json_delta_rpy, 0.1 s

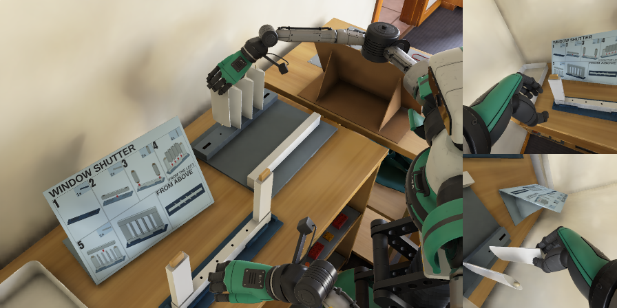R 658 -369 240, 50 -24 -83, 43 90 0, 7, tips 15 35 125, 22 57 127, 3 57 127, -13 70 122, -27 73 109. L 500 309 306, 21 -33 -92, -98 -7 -19, 44, tips 12 -17 124, 21 -76 126, 4 -77 125, -12 -77 121, -28 -79 109. Base. Camera 428 781 1174, 12 -68 -72, -99 -17 0

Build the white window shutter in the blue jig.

{"right": {"position": {"x": -4.4, "y": 15.5, "z": 1.2}, "rotation": {"roll": 0.0, "pitch": 0.0, "yaw": 1.0}, "grip": 0.00}}
